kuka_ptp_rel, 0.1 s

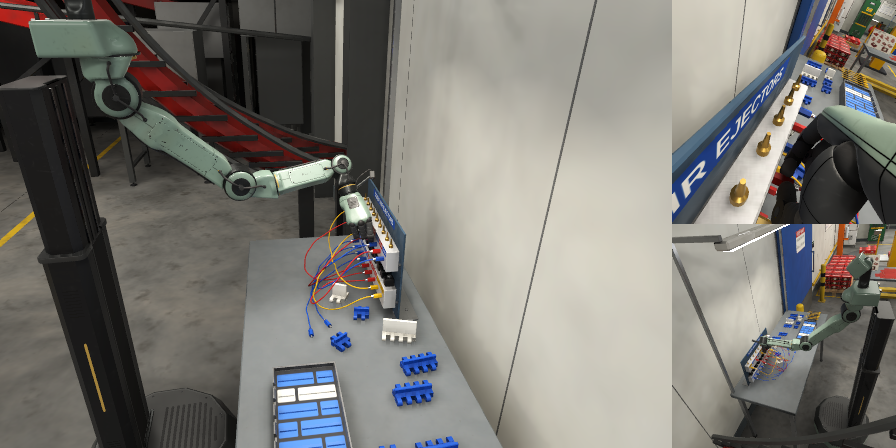R joints -8 41 58 -38 -92 104, 781 -35 195, 28 1 -96, -8 -100 -3, 0, tips 19 43 129, 24 68 132, 8 54 76, -13 51 68. Torso joints 826. Base. Camera 388 -1327 885, 19 88 -43, 98 -21 1

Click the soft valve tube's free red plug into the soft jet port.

PTP_REL {A1 -0.06, A2 -0.68, A3 1.40, A4 -0.02, A5 -0.56, A6 -0.36}
SET_thumb({thumb_x 1.2, thumb_y -1.1, thumb_z 0.1})
SET_index({index_x 0.2, index_y 1.9, index_z 0.0})
